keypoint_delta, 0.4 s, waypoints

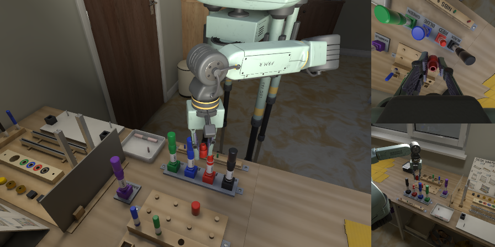R 39 431 431, -1 100 0, 100 1 7, 23. Base. Camera 1355, -1 62 79, 100 2 0

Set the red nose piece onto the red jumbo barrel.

R521511526533499487469499514
